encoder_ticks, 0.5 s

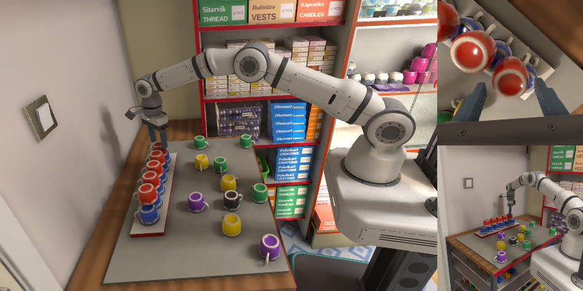R joints 6 63 48 0 70 -64, 789 -73 940, 0 0 -100, 85 -52 0, 64. Torso joints 539. Base. Camera 366 706 1441, 20 -83 -53, -98 -21 -4
2114,2763,2591,2048,2839,1315,64,539,0,0,2048

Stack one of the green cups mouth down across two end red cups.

2192,2680,2738,2048,2774,1339,68,539,0,0,2048
